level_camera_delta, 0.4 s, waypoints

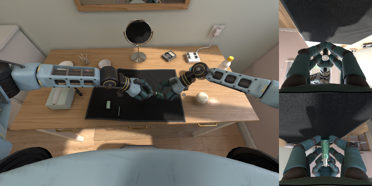R 113 538 297, -70 71 -13, 17 -1 -99, 17, tips 19 -17 130, 19 16 131, -19 16 131, -19 -17 130. L 40 498 286, 70 70 11, -17 1 99, 0, tips 19 8 130, 19 -6 130, -19 -17 131, -19 16 131. Base. Head 0 60. Camera 618, 0 87 49, 100 0 0

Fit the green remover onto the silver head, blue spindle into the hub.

R500500500500500500485t500521492i499465478m499465479r499536477 L500500500500500500527t500514501i500484501m500495500r500506500 B500500500 E499500
